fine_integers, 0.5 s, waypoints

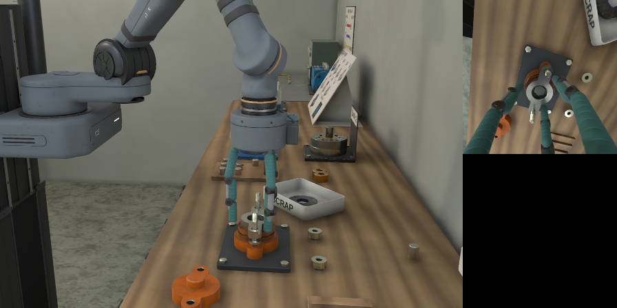R 510 -166 918, 0 0 -100, 51 86 -1, 73. Base. Camera 549 -1053 1295, -9 96 -28, 100 10 0
50990,-16605,91775,-8235,-30284,76,7350,0,0,0

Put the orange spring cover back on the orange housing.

49876,-18876,97306,-8242,-30347,110,6849,1,-5,-1
